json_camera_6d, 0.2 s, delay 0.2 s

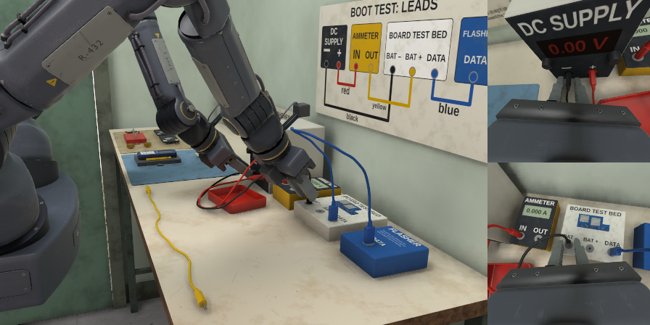R 123 58 877, 53 65 55, 56 22 -80, 21. L 3 15 1085, 66 51 55, 30 49 -82, 21. Base. Camera 341, 0 -97 -26
{"right": {"position": [0.123, 0.058, 0.877], "rotation": [0.636, -0.730, 0.249, 0.562, 0.217, -0.798], "gripper": 0.021}, "left": {"position": [0.003, 0.015, 1.085], "rotation": [0.688, -0.705, -0.173, 0.302, 0.494, -0.815], "gripper": 0.021}, "base": [0.000, 0.000, 0.000]}

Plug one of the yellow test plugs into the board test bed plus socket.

{"right": {"position": [0.077, 0.027, 0.830], "rotation": [0.636, -0.730, 0.249, 0.562, 0.217, -0.798], "gripper": 0.021}, "left": {"position": [-0.050, -0.010, 1.047], "rotation": [0.700, -0.698, -0.152, 0.320, 0.497, -0.807], "gripper": 0.024}, "base": [0.000, 0.000, 0.000]}
